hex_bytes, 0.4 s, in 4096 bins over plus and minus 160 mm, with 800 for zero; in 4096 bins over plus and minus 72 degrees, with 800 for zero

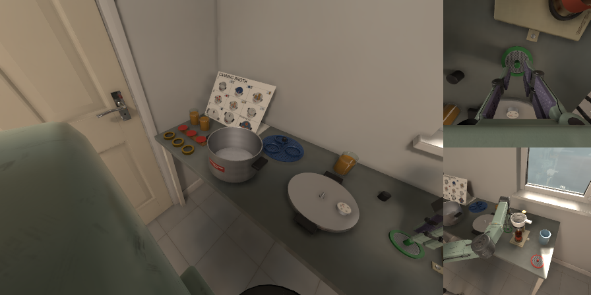R 574 475 177, -1 100 0, -52 -1 -85, 25. Base. Camera 547, 0 65 76, 100 0 0

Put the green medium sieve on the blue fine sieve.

8057FC86A8078017F6C9D800800800
